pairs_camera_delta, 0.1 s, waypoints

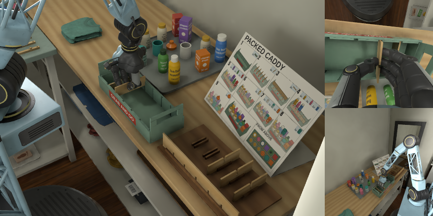R -127 -93 1461, -9 64 76, -57 -66 49, 0, tips 0 -11 175, 30 12 177, 0 11 177, -30 10 178. Base. Camera 1778, 0 -75 -67

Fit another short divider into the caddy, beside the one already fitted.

position x=-1 y=+8 z=+7 rotation rx=-0.7 ry=-0.4 rz=+0.5 grip=+1 thumb thumb_x=+0 thumb_y=+21 thumb_z=-11 index index_x=+0 index_y=-13 index_z=-6 middle middle_x=+0 middle_y=-13 middle_z=-6 ring ring_x=+0 ring_y=-13 ring_z=-6 | base forward=+0 left=+0 turn_left=+0.0
